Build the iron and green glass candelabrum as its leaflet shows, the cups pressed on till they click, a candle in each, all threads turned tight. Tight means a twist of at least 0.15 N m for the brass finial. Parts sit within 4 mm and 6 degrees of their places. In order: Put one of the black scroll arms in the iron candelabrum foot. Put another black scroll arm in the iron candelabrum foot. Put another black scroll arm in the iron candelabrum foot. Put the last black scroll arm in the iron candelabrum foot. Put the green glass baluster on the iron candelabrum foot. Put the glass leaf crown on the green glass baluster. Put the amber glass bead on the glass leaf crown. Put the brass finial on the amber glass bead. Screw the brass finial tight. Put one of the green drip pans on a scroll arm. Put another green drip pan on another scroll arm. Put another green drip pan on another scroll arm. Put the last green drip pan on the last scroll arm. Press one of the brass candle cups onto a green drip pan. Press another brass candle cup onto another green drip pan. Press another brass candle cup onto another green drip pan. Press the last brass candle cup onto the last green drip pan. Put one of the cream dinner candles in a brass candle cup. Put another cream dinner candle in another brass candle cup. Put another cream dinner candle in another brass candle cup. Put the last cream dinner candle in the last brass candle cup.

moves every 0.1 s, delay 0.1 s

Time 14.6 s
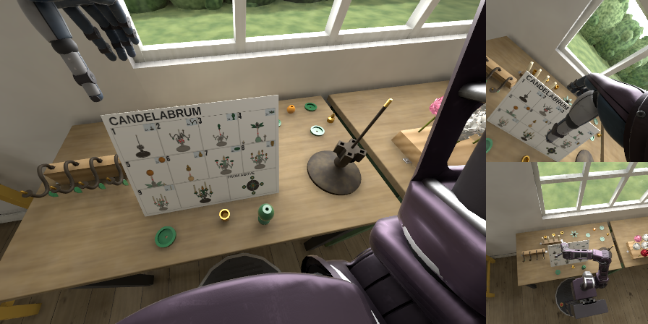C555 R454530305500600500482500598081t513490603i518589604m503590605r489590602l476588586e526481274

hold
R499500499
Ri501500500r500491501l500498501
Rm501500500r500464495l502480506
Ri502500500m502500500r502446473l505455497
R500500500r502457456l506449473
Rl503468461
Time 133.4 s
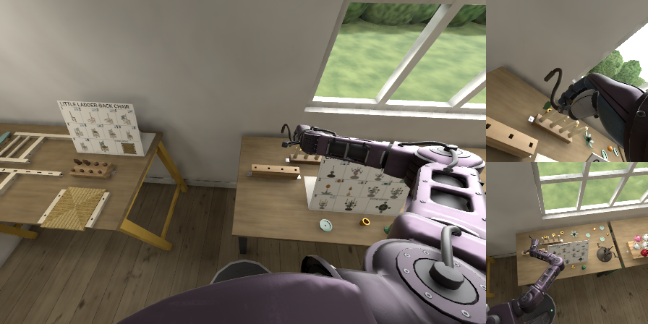C555 R554636369504597525517474595001t513533604i521545605m505549605r492537547l482535543e592572291

B491450500
B491447500
B490446500
B489443500
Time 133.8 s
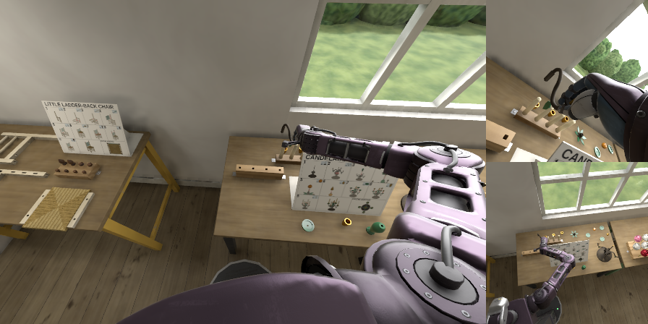C555 R554636369504597525517474595001t513533604i521545605m505549605r492537547l482535543e595572291

B489441500
B490440500
B489438500
B488438500
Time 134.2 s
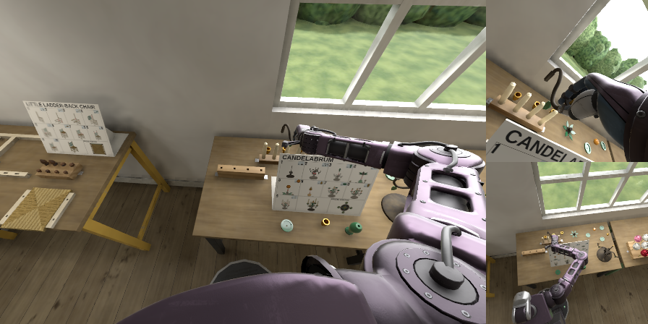C555 R554635369504597525517474595001t513533604i521545605m505549605r492537547l482535543e592572291

B488437499
B489436499
B489436500
B488435500
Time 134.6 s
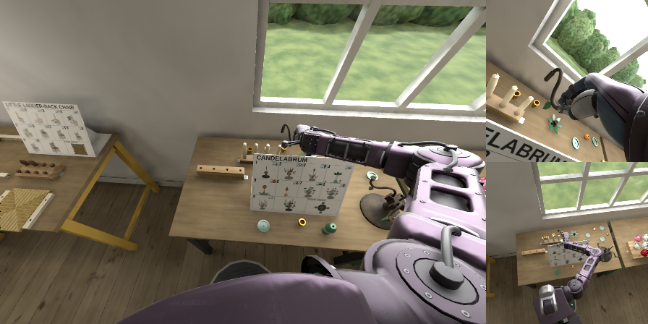C555 R554635369504597525517474595001t513533604i521545605m505549605r492537547l482535543e592572291

B488435500
B488436500
B488435500
B488436500
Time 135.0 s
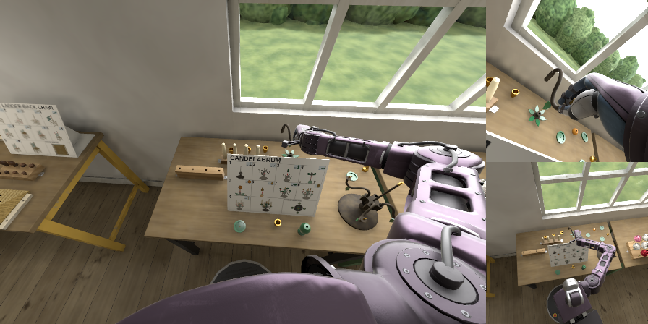C555 R554636369504597525517474595001t513533604i521545605m505549605r492537547l482535543e592572291

B489438500
B489438500
B489440499
B489441499
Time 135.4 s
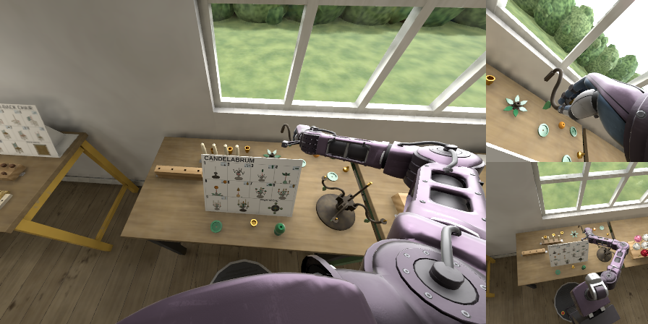C555 R554636369504597525517474595001t513533604i521545605m505549605r492537547l482535543e595572291

B490443500
B490444500
B490447500
B490448500
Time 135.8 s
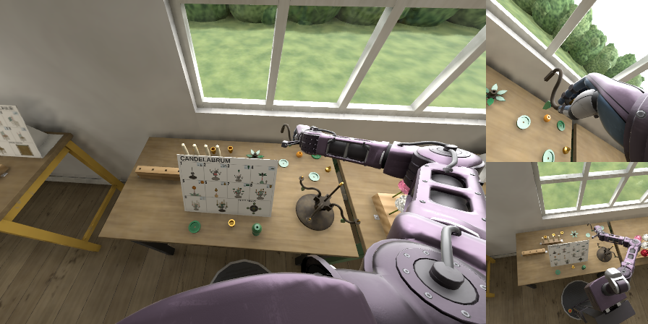C555 R554636369504597525517474595001t513533604i521545605m505549605r492537547l482535543e592572291

B491452500
B492454500
B492457500
B493459500
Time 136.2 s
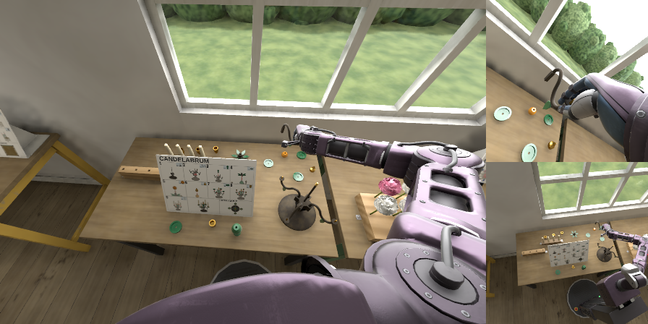C555 R554636369504597525517474595001t513533604i521545605m505549605r492537547l482535543e591572291

B493462500
B494465500
Rt502513494i498496498m500492496 B494468500
B495472500
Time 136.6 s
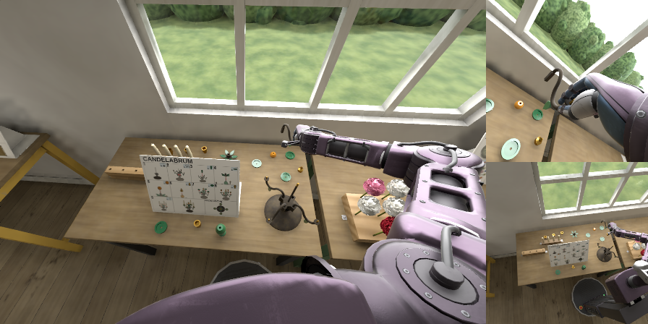C555 R554636369504597525516474595001t513533604i521545605m505549605r492537547l482535543e592572291

B495476500
B496479500
B497483500
B498486500
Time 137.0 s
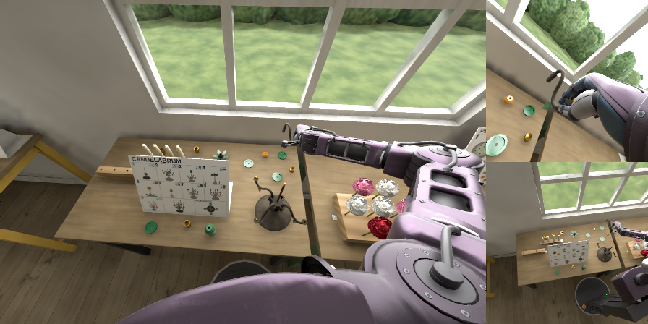C555 R554636369504597525517474595001t514533604i520546605m505548605r492537547l482535543e593572291

B498490499
B499493500
hold
hold
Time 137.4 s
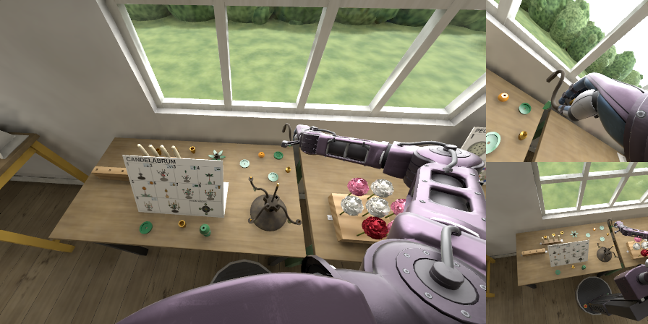C555 R554636369504597525517474595001t514533604i520546605m505548605r492537547l482535543e591572291

hold
R499500499
R500506499e501507499
R500515499t500512495i499495499e501516499
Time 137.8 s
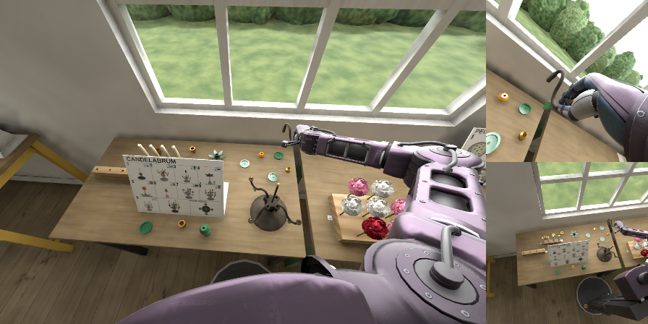C555 R554636369504597525516474595001t514533604i520546605m505548605r492537547l482535543e592572291

R499524499e500524500
R499529499e499527500
R499527499e499526500
R499522499e500523499
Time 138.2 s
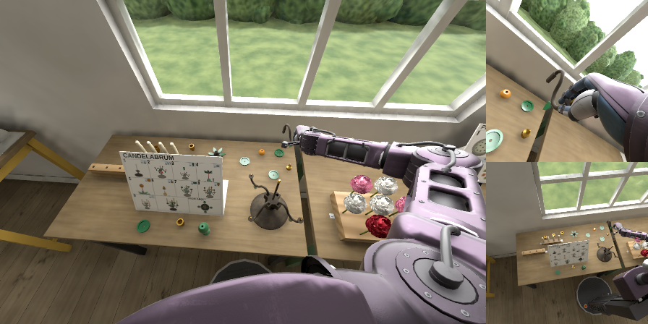C555 R554637369504597525516474595002t513533604i520546606m505548605r492537547l482535543e592573291

R499519499e501521499
R499519498e501520499
R499515498e502518499
R499508499e503511499
